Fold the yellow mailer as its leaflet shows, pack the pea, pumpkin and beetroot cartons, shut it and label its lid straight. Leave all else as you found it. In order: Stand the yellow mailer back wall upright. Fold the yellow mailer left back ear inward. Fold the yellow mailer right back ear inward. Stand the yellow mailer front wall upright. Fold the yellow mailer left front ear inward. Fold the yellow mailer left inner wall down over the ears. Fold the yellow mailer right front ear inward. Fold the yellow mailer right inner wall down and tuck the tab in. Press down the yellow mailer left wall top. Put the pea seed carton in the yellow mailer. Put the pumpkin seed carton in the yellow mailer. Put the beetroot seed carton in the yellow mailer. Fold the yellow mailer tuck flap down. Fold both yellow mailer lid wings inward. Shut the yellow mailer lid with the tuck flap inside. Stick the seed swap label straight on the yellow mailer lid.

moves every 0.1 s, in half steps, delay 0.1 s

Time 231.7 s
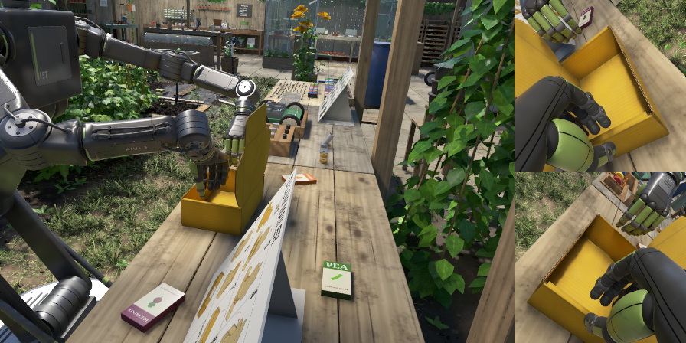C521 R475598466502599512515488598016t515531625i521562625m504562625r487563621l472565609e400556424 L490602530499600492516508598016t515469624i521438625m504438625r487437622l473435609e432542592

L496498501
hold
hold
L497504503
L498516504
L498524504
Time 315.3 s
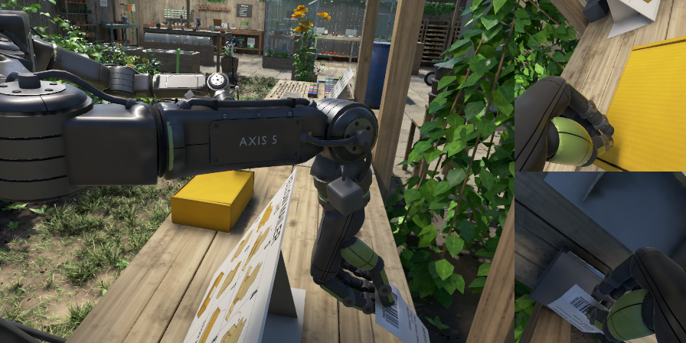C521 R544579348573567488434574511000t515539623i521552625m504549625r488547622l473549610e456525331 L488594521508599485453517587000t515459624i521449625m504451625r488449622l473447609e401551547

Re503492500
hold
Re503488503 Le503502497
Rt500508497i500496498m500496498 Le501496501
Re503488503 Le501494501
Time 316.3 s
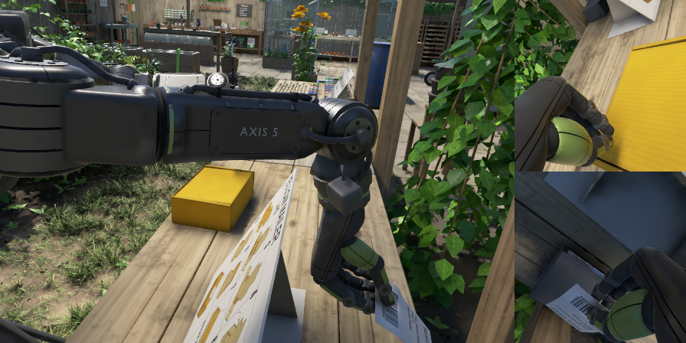C521 R544579348573567488434574511000t515539623i521552624m504549625r488547622l473549610e456520331 L488594521508599485453517587000t515459624i521449625m504451625r488449622l473447609e401550548

hold
hold
hold
hold
R504494548496510504500
R513492595493520507500
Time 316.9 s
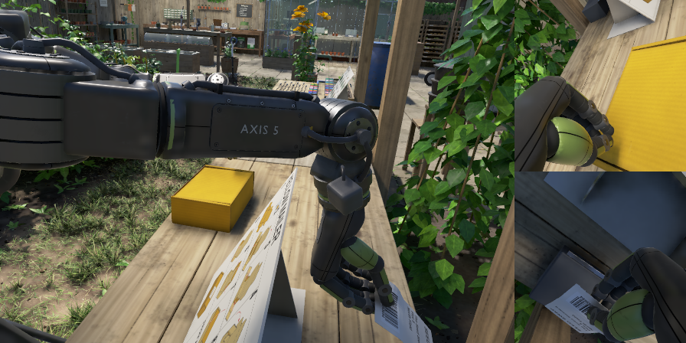C521 R544579351572568485433574513000t515539623i521552624m504549625r488547622l473549610e459518333 L488594521508599485453517587000t515459624i521449625m504451625r488449622l473447609e401550548

R519492617491524508500
R519494614491526511500
R517494611493526510500e568486604
R515492609491526508500e562490615
R517492608491524508500e553496626
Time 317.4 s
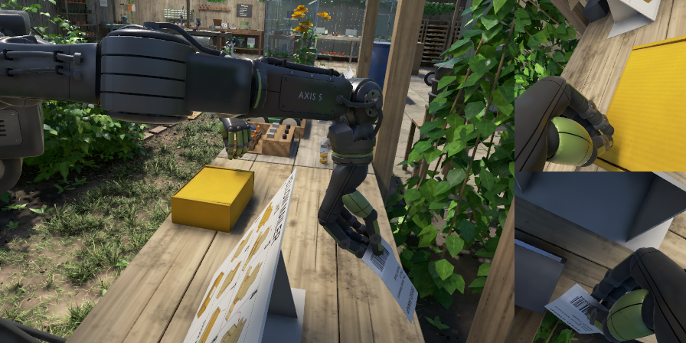C521 R549578378561571465431569522000t515539623i521552624m504549625r488547622l473549610e474514353 L488594521508599485453517587000t515459624i521449625m504451625r488449622l473447609e401550548

R514494611494524508500
R502496610498518504500
R487500609506510500500
R477500604510504496500 Li500502499
R474500601511502495500e506498550
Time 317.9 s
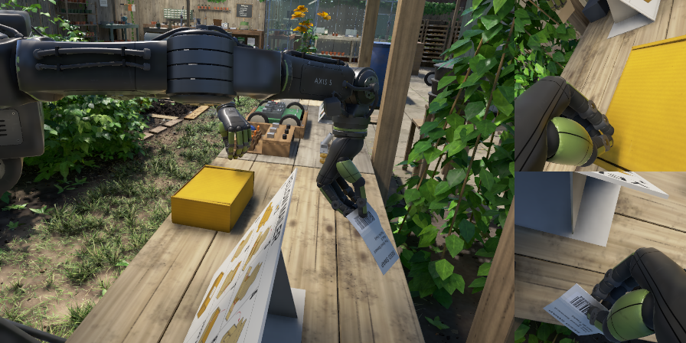C521 R550578407551573455433567532000t515539623i521552624m504549625r488547622l473549610e484515381 L488594521508599485453517587000t515459624i521449625m504451625r488449622l473447609e401550548

R473500602511502495500t499508498
R472500604511500495500
R462504599510496496500
R451502591506494497500
R437500582503488497500e498490527
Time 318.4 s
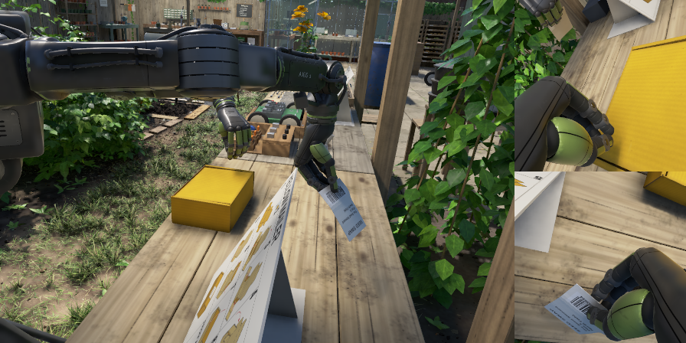C521 R541579438555575463435566538000t515539624i521552625m504549625r488547622l473549610e484515394 L488594521508599485453517587000t515459624i521449625m504451625r488449622l473447609e401551548

R426500576500482494500 Li499503499
R422498571497480494500
R420500573499478496500
R420500575499478496500e495492541
R420500573497480497500e491488549
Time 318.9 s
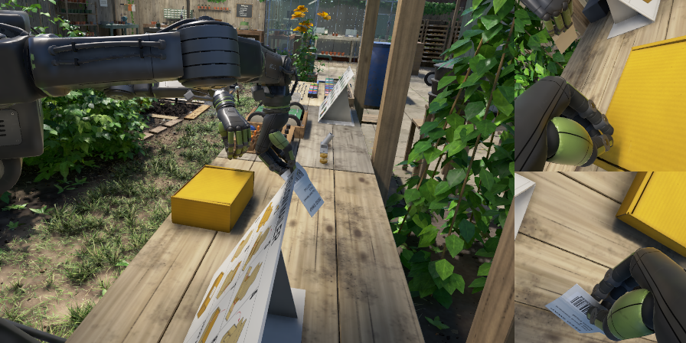C521 R521580459564572473433570525000t515539624i521552625m504549625r488547622l473549610e484512401 L488594521508599485453517587000t515459624i521449625m504451625r488449622l473447609e401550548

R420500573497480497500
R422500571497482497500
R425502563497486500500
R425502554497490506500
R426502550497492508500e483506555
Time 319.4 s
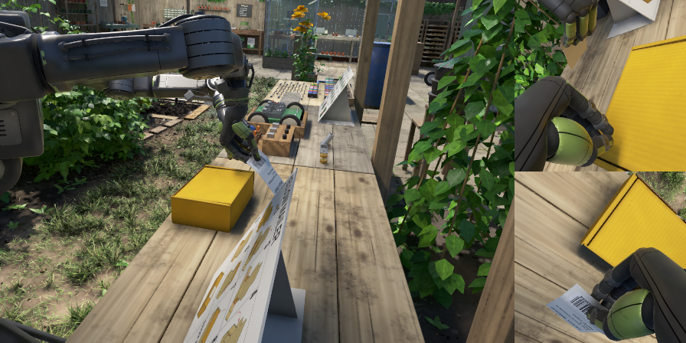C521 R502581476568570481431571513000t515539624i521552625m504549625r488547622l473549610e481511413 L488594521508598485453517587000t515459624i521449625m504451625r488449622l473447609e401551548

R429502550497494508500e478502559
R428502552497494508500
R428502549497494508500
R428502549497492508500
R434502546497492508500e471528557
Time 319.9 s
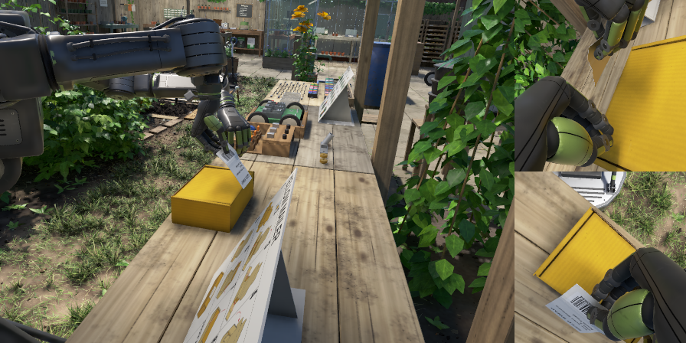C521 R482582491564575482425565506000t515539624i521552625m504549625r488547622l473549610e475512428 L488594521508598485453517587000t515459624i521449625m504451625r488449622l473447609e401550548

R457502527e482526536
R486500505e494512514
R500496497500500500500e499506501
hold
hold
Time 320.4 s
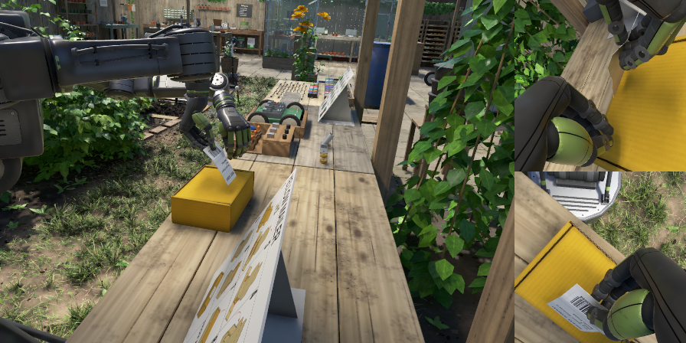C521 R475582497562577483423563503000t515539624i521552625m504549625r488547622l473549610e472516435 L488594521508598485453517587000t515459624i521449625m504451625r488449622l473447609e401550548

hold
hold
R500500494
hold
hold
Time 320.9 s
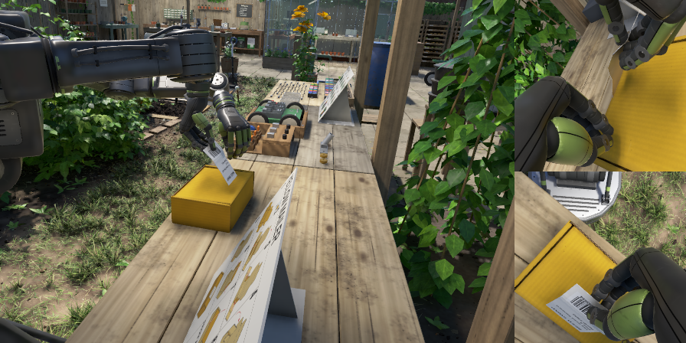C521 R475582496562577483423563503000t515539624i521552625m504549625r488547622l473549610e472517435 L488594521508598485453517587000t515459624i521449625m504451625r488449622l473447609e401551548

R500498497 Li500503499
hold
hold
R500510494e501516499
R500524492500498500500e504536496
R497528491e503544497 Le503498497
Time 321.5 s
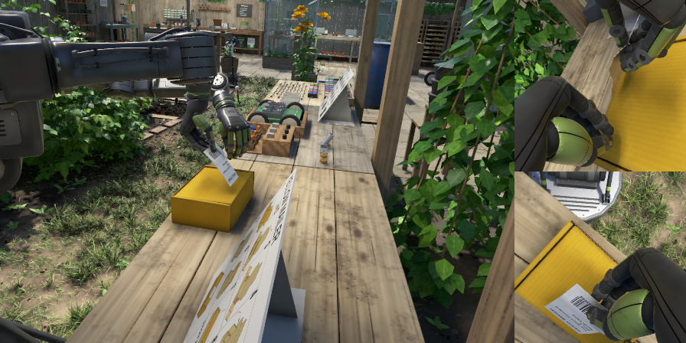C521 R476584496562577483423563503000t515539624i521552625m504549625r488547622l473549610e472518435 L488594521508598485453517587000t515459624i521449625m504451625r488449622l473447609e401551548

R492526497500498497500e499542499
R484524501e494538505
R479524501500500497500e493536507
R479522501499502496500e490530510
R480524502499500493500e488524511
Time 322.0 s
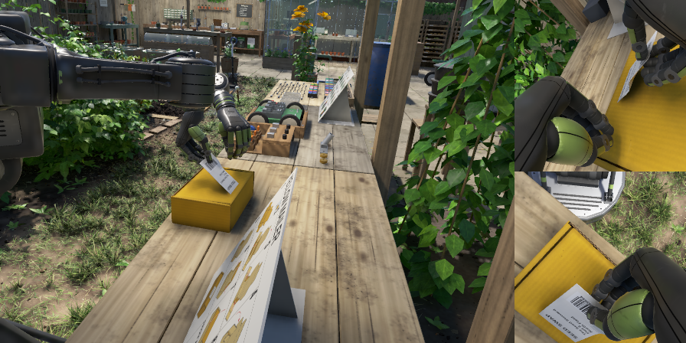C521 R472592496563575483424565502000t515539624i521552625m504549625r488547622l473549610e472528435 L488594521508598485453517587000t515459624i521449625m504451625r488449622l473447609e401551548

R483524502499500493500e487528512
R484526501500500494500e488532508
R486522500500500494500e490526507
R487522498499500496500
R493514498
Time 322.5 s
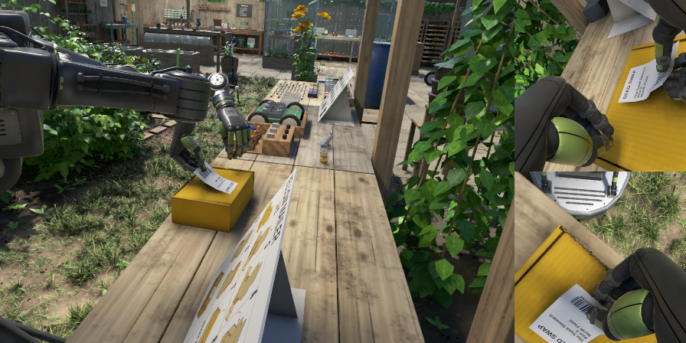C521 R468599497568571482428569501000t515539624i521552625m504549625r488547622l473549610e469536437 L488594521508598485453517587000t515459624i521449625m504451625r488449622l473447609e401550548

hold
R499498499501500499500
hold
R499496496
hold
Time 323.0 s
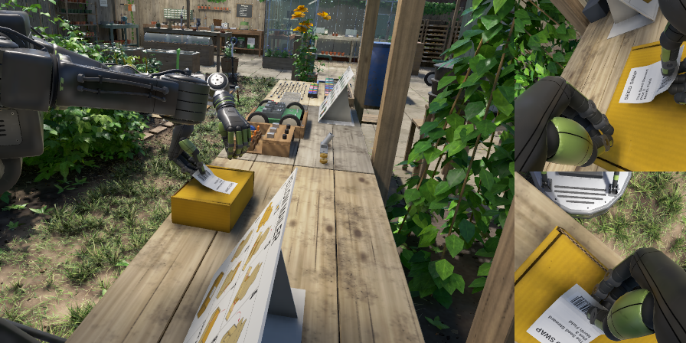C521 R468600497568571482428570501000t515539624i521552625m504549625r488547622l473549610e468537438 L488594521508598485453517587000t515459624i521449625m504451625r488449622l473447609e401550548

hold
L501502475487506501500
L501506452476514504500
L503510442472516505500
R500498497 L506510442473516503500
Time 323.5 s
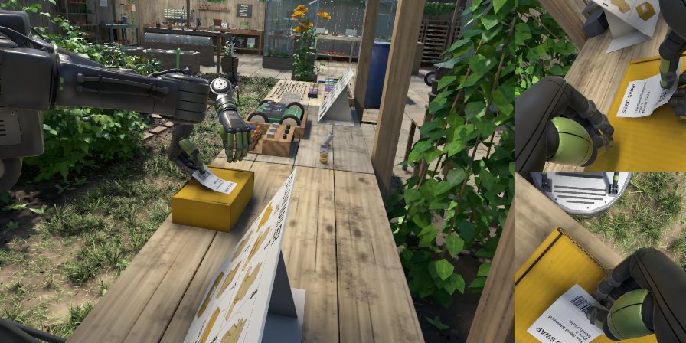C521 R468600497568571482428570501000t515539624i521552625m504549625r488547622l473549610e468537437 L488595515505596473458527587000t515459624i521449625m504451625r488449622l473447609e404552545

L504512444476514504500
L503512445479512504500
L502516446489508502500
Rt498508497i500497499m501495497 L501520449
L498524466
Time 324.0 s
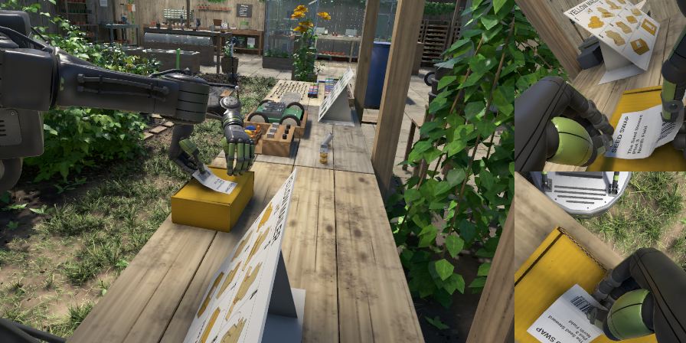C521 R468600497568571482428570501000t515539624i521552625m504549625r488547622l473549610e468537438 L489600500498590456466541585000t515459624i521449625m504451625r488449622l473447609e412556533

L498522486
L499512496
hold
L497498497
hold
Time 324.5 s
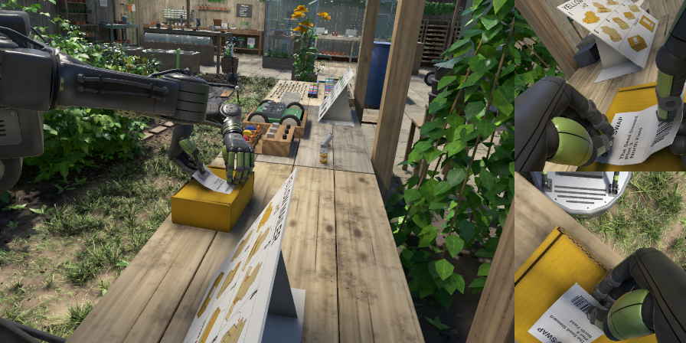C521 R468600497568571482428570501000t515540624i521552625m504549625r488547622l473549610e468537438 L489604497499590456466541585000t515459624i521449625m504451625r488449622l473447609e413558531

L497498497
L497500497
L497504497
L497506497
L497506497
Lt501495499i500504499
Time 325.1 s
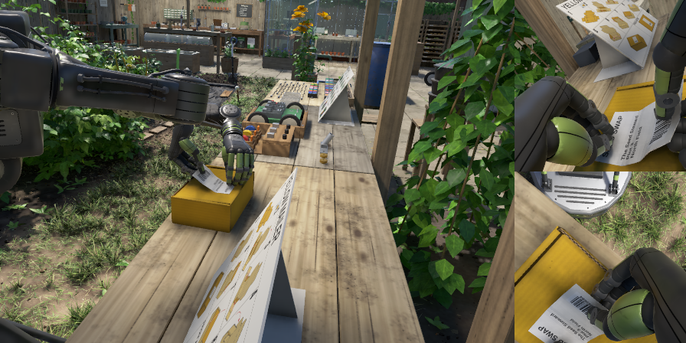C521 R468600497568571482428570501000t515540624i521552625m504549625r488547622l473549610e468537438 L489605497499590456466541585000t515458624i521448626m504451625r488449622l473447609e413559531

L499504496500500500500t501492497i499507498m501502499
Lt501490496i499508497
L499504496t501495498i499507498m500503499r500504500l500504500
Rt500508497
hold
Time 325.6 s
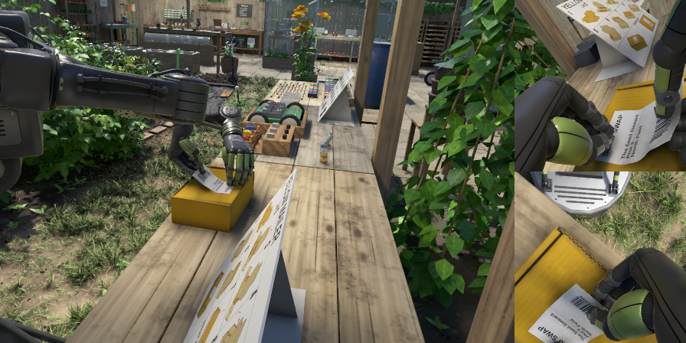C521 R468600497568571482428570501000t515540624i521552625m504549625r488547622l473549610e468537438 L489605497499590456466541585000t515457623i521448626m504451625r488450622l472448610e413559530

Rt500506498m500497498 Li500505498m500500499r500498499l500498500
Rt500502500i500499500m500499500 Lt501493498i500506498l500496500
Rt500499500i500501500m500501500r500501500l500501500 L497506497t501492497
Rt500497500i500503500m500503500r500504500l500504500 Lt501492497i499507497m501502499
Rt500495500i500505500m500505500r500506500l500505500 Lt501492497i498508497
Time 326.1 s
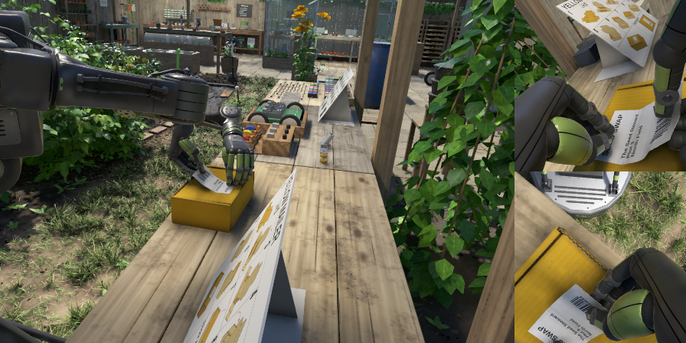C521 R468600497568571482428570501000t515539624i521553625m504550625r488547622l473549610e468537438 L489605497499590456466541585000t515456623i522448626m504450624r487449621l473448610e413559530

Rt500490500i500510500m500510499r500513500l500515500
Rt500494500m500513500r500510500l499514500 Lt501496499i499506498m500503500r500504500l500504500
Rm500514499r500509500l500510500
Rm500511499r500505500 L496506498
Rm500502500 Lm500500499r500498500l500497499
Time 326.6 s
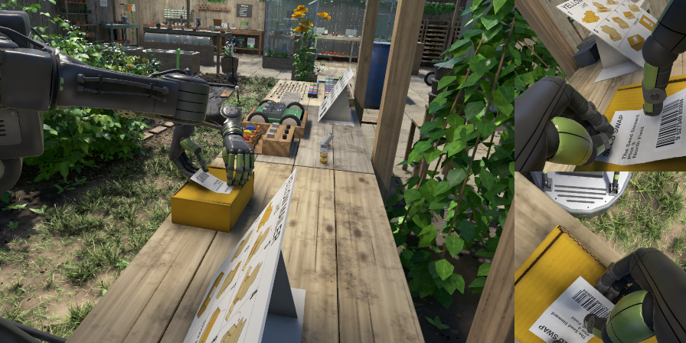C521 R468600497568571482428570501018t515530624i521563625m504564625r488561622l472565610e468537437 L489605497499590456467541585000t515457623i521448626m504452624r487451622l472450610e413559530

Rm500496501 L496506498
Ri499501501 Ll500497500
Lt501495498m500501500
Lt501494498i499507497m500502500
R499496499i500499500m500499500 L497506497t501493498i499508497
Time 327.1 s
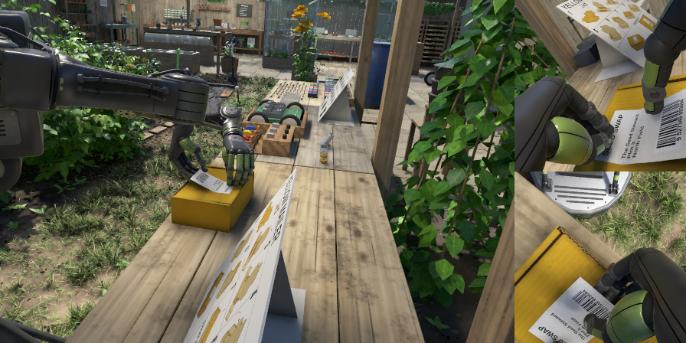C521 R468600497568571482428570501019t515530624i521564626m504564625r488564622l473566610e468537438 L489605497499590456467541585000t515456623i521448626m504450624r487450622l473447609e413559530

Lt501492497
hold
R500496497 Lt501493497
R499496499i500500499 Lt501494498i499507497
R487496501500500503500 Lt501493497i499508497
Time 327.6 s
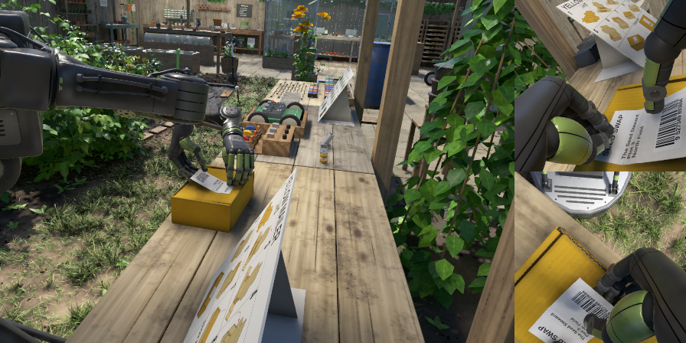C521 R468599497568571482428570501018t515530624i521563626m504563625r488564622l473566610e468537438 L489605497499590456467541585000t515456623i521448626m504451624r487449622l473447609e413559530

R473496503501500507500 Lt501492497
R464494506502500511500
R463494505502500511500
R477496502501500507500
R492498500
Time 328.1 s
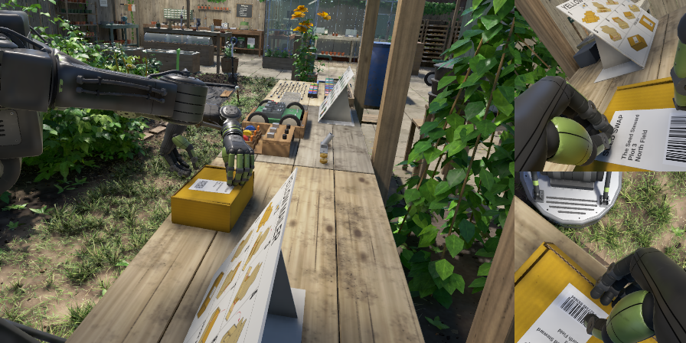C521 R461599499563576483423564502018t515530624i521563625m504563625r488564622l473566610e467538439 L489605497499590456467541585000t515456623i521448626m504451624r487449622l473447609e413559530

hold
hold
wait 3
R502500496
hold
hold
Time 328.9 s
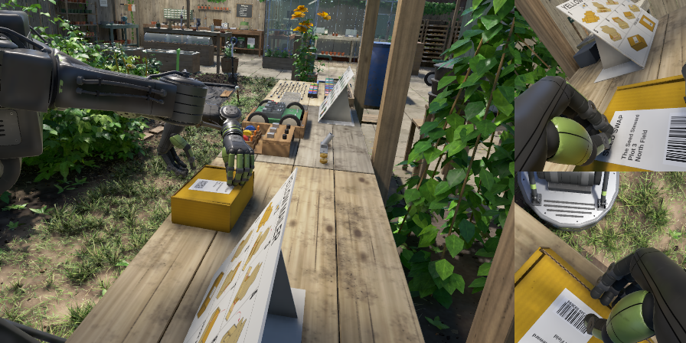C521 R460599499562576483423564502018t515530624i521563625m504563625r488564622l473566610e467538439 L489605497499590456467541585000t515456623i521448626m504451624r487449622l473447609e413559530

hold
R522496488511508506500t500503501i500496501m500495500r500495500l500494500
R543494476521518511500
R556496469521518511500t500504500i500495500m500495500r500495500l500495500
R559498472515512508500t500503500m500499500r500497500
R560500476507506504500t500505499i500496499m500499500
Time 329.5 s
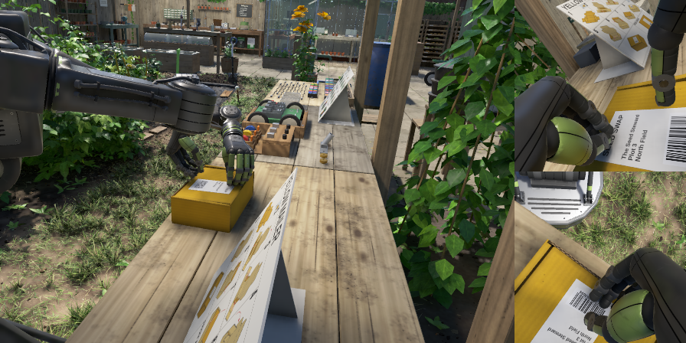C521 R469599494556582487420557518010t515534625i521559626m504558625r488559622l473560610e474540426 L489605497499590456467541585000t514456623i521448626m504451624r487449622l473447609e413559530

R557504479t500503500i500498500m500498500
R543512484t500504499i500498499m500498499
R521518491t500499500i500501500m500499500
R509512495t499500500i501500500
Rt500499501i500500501
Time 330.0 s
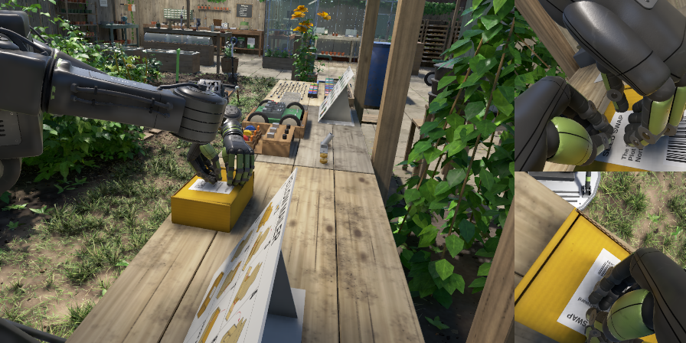C521 R480602491554583487420556520004t515537624i521556625m504556625r488557622l473559610e476541422 L489605497499590456467541585000t514456623i521448626m504451624r487449622l473447609e413559530

hold
hold
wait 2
R497498500
hold
hold
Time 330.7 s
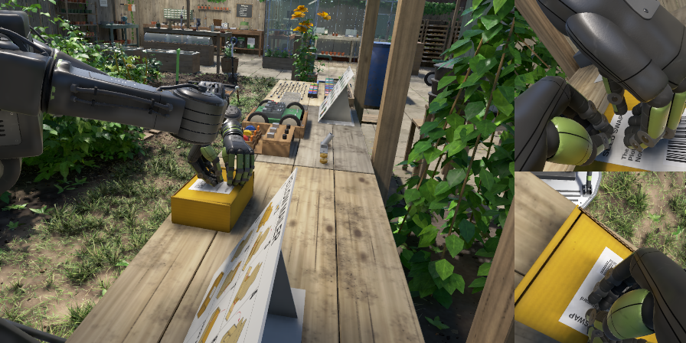C521 R480602491555583487420556520005t515537625i521556626m504557625r488557622l473559610e476541422 L489605497499590456467541585000t514456623i521448626m504451624r487449622l473447609e413559530

hold
R499500499
hold
R499502499
hold
R496502501
R486502505
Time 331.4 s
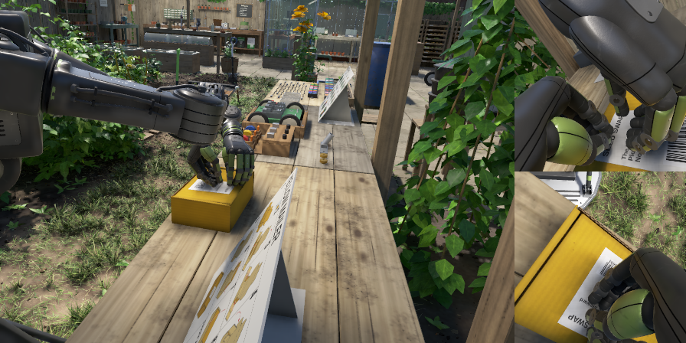C521 R480603491555583487420556520004t515537625i521556626m504557625r488557622l473559610e476541422 L489605497499590456467541585000t514456623i521448626m504451624r487449622l473447609e413559530

R477502508
R474500508
R474500508
R474500508
R474500508
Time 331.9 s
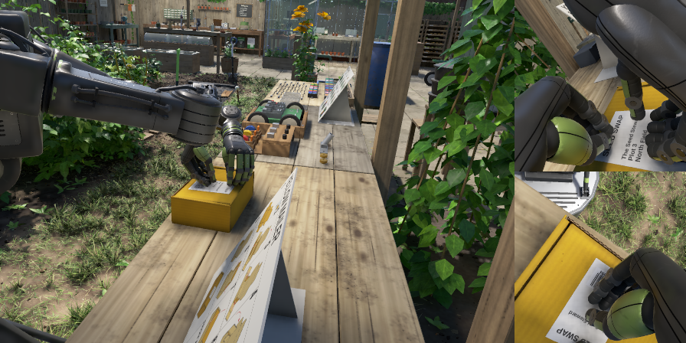C521 R474603493555583487420556520004t515537625i521556626m504556625r488557622l473559610e474542424 L489605497499590456467541585000t514456623i521448626m504451624r487449622l473447609e413559530

R474500508
R474502508
R474502508
R481502507
hold
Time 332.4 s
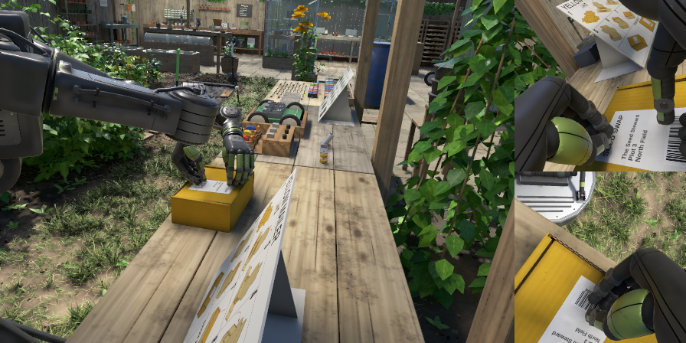C521 R467604496555583487420556520004t515537625i521556626m504556625r488557622l473559610e473543428 L489605497499590456467541585000t514456623i521448626m504451624r487449622l473447609e413559530

hold
hold
hold
R499500499
R499502499
R500502497
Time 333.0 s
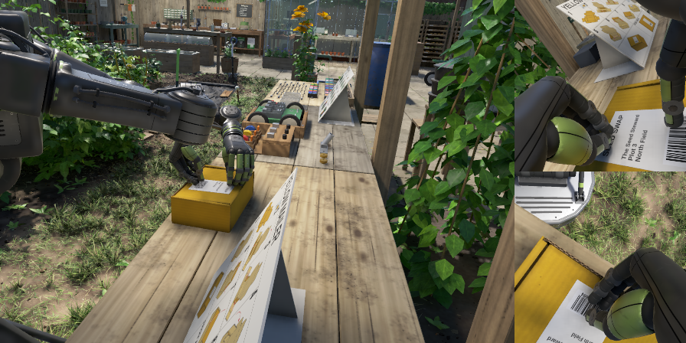C521 R466605496555583487420556520004t515537625i521556626m504556625r488557622l473559610e472544428 L489605497499590456467541585000t514456623i521448626m504451624r487449622l473447609e413559530

R504502496
R514502492
R523502489i501502500
R527500488
R529502487
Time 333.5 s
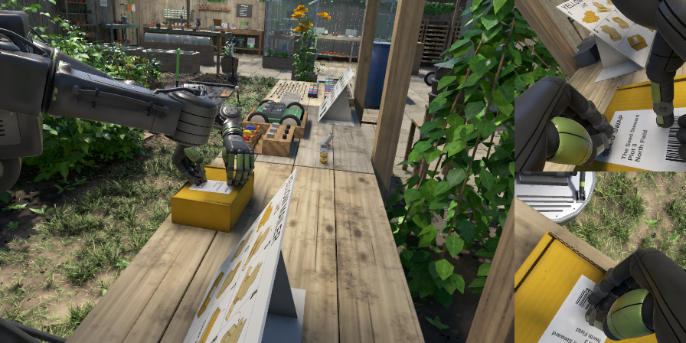C521 R469605495554583487419556520003t515537625i521555625m504555625r488557622l473559610e473544427 L489605497499590456467541585000t514456623i521448626m504451624r487449622l473447609e413559530

R529502487m499502500
R527502488m499502501
R527502488i500502501
R529502487
R529502487i500503501m500503501
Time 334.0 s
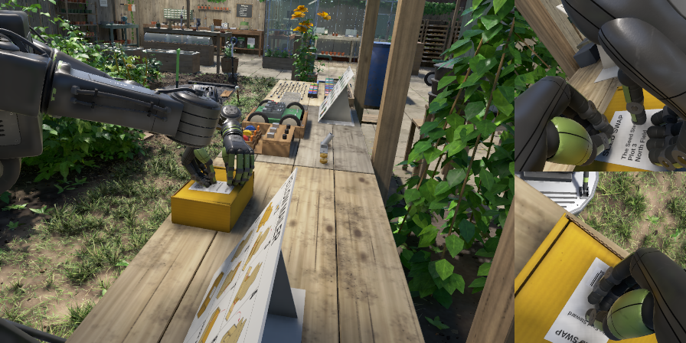C521 R477604493554583487419556520004t515537625i521555625m504555625r488557622l473559610e475543424 L489605497499590456467541585000t514456623i521448626m504451624r487449622l473447609e413559530

R522502488
R512502492
hold
hold
R499482490500502500500t500489500i499515500m501512501r500509500l501507500 L496488501t502495498i500505498m500499500r500497500l499498500
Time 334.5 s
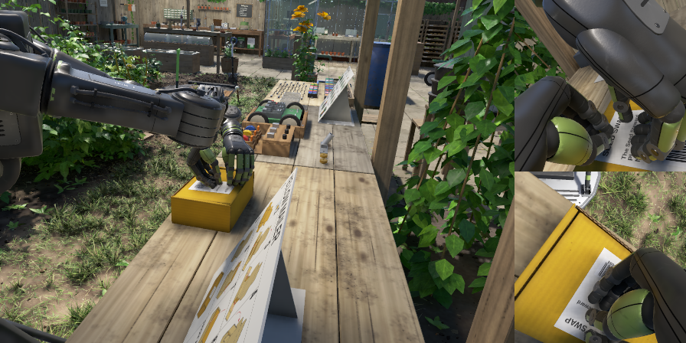C521 R479604492554583488419556520005t515537625i521556625m504557625r488557622l473559610e475543423 L489605497499590456467541585000t514456623i521448626m504451624r487449622l473447609e413559530

R492458483500504500500t500482499i499520499m501522500r500514500l500514500 L496468507501498501500t501507501i501493501m500491501r500491500l499493501
R473440462501512499500i499517499m501517499l500512500 L486446526500488500500t501520501i500482500m499477502r500479501l499483501
R458434441501524499500i500507500m500507499r500510500l500509500 L472440549500478500500t500524502i501479501m500482501r501484500l500480500
R457440425499530499500t500497500i501500501l500506499 L460442560503472503500t500518501i500484499m500486500
R461450418497534500500 L459446561507472504500m501493499r500493499l501492499e430486566
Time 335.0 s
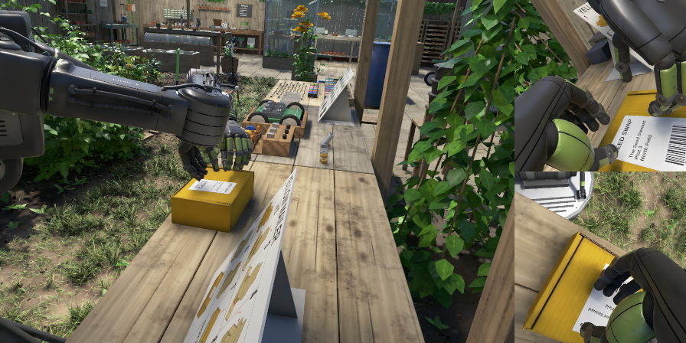C521 R472590480552583480424556533041t515519624i521576625m504575625r488574622l473575610e480538412 L485593506504590458454540580034t515478625i522428627m504430626r488431622l472427610e401559543

R469460414499536501500 L460456560513474507500e439476558
R473464413500538500500m500499500 L462462558515476510500e446470551
R474466412500538500500 L462464558517476512500l500499500
R474468417499536501500 L460464557517478512500
R482480449499522501500 L459464558518478513500
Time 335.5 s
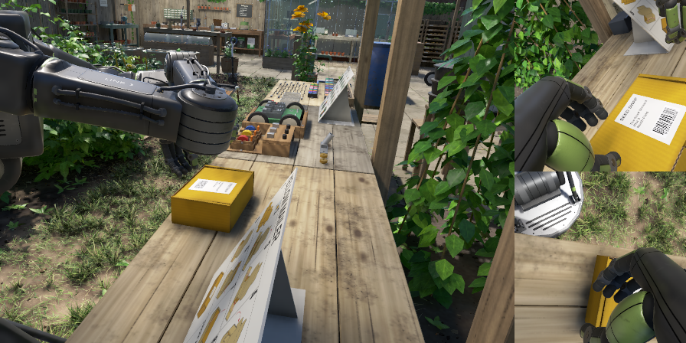C521 R465581458544583465437556554040t515519624i521574626m504574625r488575622l473577609e483536396 L475584522505595470435526572040t515481625i521425625m504426625r487425621l473423609e387553555

L462466555517478512500
L476478536511486506500
R500500500
Re501494499
hold
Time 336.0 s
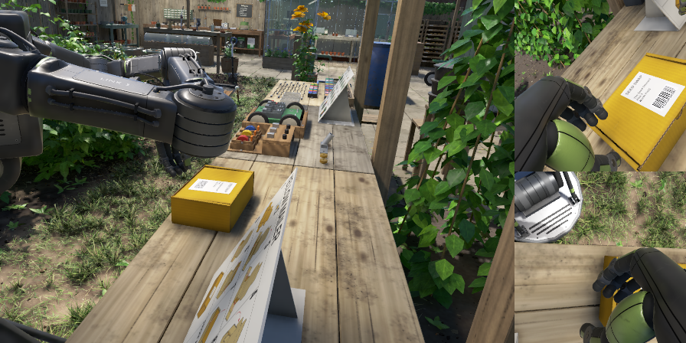C521 R463580454541583462440556558040t515519624i521574626m504574625r488575622l473577609e483536391 L469578532502598480425515565041t515481625i521425625m504426625r487425621l473423609e379546561

hold
hold
hold
L500498497
hold
hold
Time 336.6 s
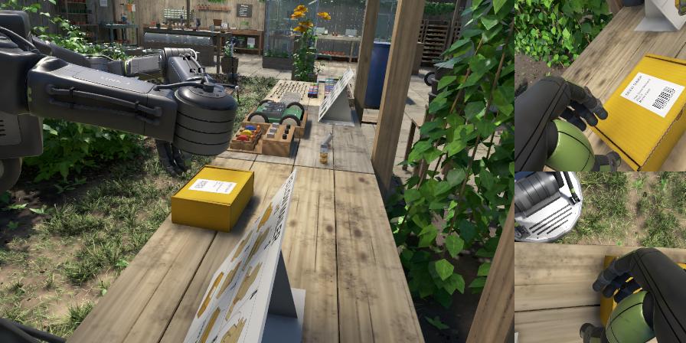C521 R463580454541583462440556558040t515519624i521574626m504574625r488575622l473577609e484535391 L469578532502598480426515565041t515481625i521425625m504426625r487425621l473423609e379547561

hold
hold
hold
hold
hold
